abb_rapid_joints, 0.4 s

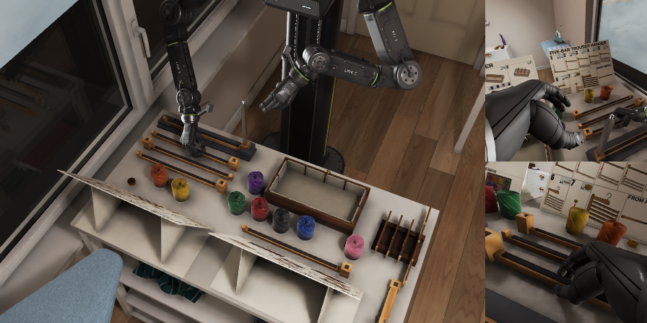R joints 33 41 -82 72 -6 -10 107, 483 -171 19, 1 47 -88, 100 -1 1, 11, tips 13 26 104, 20 50 105, 5 50 104, -8 33 53, -18 33 48. L joints 14 40 -39 137 25 -69 73, 405 53 308, 1 -57 -82, -100 -1 -1, 42, tips 13 -12 104, 20 -67 105, 5 -67 105, -8 -34 56, -18 -33 50. Torso joints 939. Base. Camera 1419 540 1463, -53 -31 -79, -46 89 -4
T_ROB_R: MoveAbsJ [32.7,40.7,-82.1,72.3,-5.8,-9.6,107.2], vmax, fine, tool0;
T_ROB_R: g_MoveTo 11.3;
T_ROB_R: Set_thumb [12.8,26.1,104.0];
T_ROB_R: Set_index [20.1,50.0,104.7];
T_ROB_R: Set_middle [5.2,50.0,104.3];
T_ROB_R: Set_ring [-8.4,33.5,52.7];
T_ROB_R: Set_little [-17.7,32.8,47.9];
T_ROB_L: MoveAbsJ [14.2,40.0,-38.7,137.2,24.9,-68.5,72.8], vmax, fine, tool0;
T_ROB_L: g_MoveTo 42.4;
T_ROB_L: Set_thumb [12.6,-11.8,104.4];
T_ROB_L: Set_index [19.7,-66.9,105.1];
T_ROB_L: Set_middle [5.2,-66.9,105.3];
T_ROB_L: Set_ring [-8.2,-33.7,55.8];
T_ROB_L: Set_little [-17.6,-32.7,50.0];
Set_torso [938.6];
Set_base [0.0,0.0,0.0];

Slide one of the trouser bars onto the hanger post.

T_ROB_R: MoveAbsJ [43.7,51.3,-91.5,92.4,1.3,-19.8,109.5], vmax, fine, tool0;
T_ROB_R: g_MoveTo 0.0;
T_ROB_R: Set_thumb [13.7,38.7,100.3];
T_ROB_R: Set_index [19.0,43.8,103.0];
T_ROB_R: Set_middle [5.3,44.0,102.6];
T_ROB_R: Set_ring [-8.3,33.5,50.1];
T_ROB_R: Set_little [-17.4,32.9,45.2];
T_ROB_L: MoveAbsJ [14.2,40.0,-38.7,137.3,24.8,-68.6,72.8], vmax, fine, tool0;
T_ROB_L: Set_thumb [12.4,-11.5,104.4];
T_ROB_L: Set_index [19.7,-66.5,105.4];
T_ROB_L: Set_middle [5.2,-67.1,105.4];
T_ROB_L: Set_ring [-8.3,-33.6,55.4];
T_ROB_L: Set_little [-18.2,-32.7,49.9];
Set_base [0.0,0.1,0.0];
